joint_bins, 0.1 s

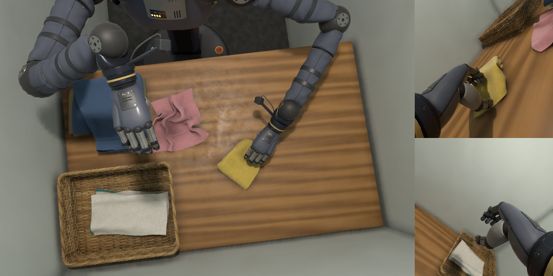R joints 99 16 -50 105 46 -99 53, 537 6 482, 47 14 -87, 83 25 50, 40, tips 15 19 124, 21 74 126, 4 74 126, -12 75 122, -27 76 109. L joints 27 73 -46 105 83 -19 -15, 539 303 28, 31 -21 -93, -78 51 -37, 50, tips 15 -15 125, 21 -80 126, 4 -80 125, -13 -81 122, -28 -83 109. Torso joints 642. Base. Camera 604 134 1169, -10 0 -100, -2 100 0

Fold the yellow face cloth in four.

128 128 128 128 128 128 128 106 128 128 128 128 128 128 128 128 128 128 128 128 128 128 128 132 126 128 128 120 119 136 174 128 129 127 128 128 128 128 128 128 128 128 128 128 128 128 128 128 128 128
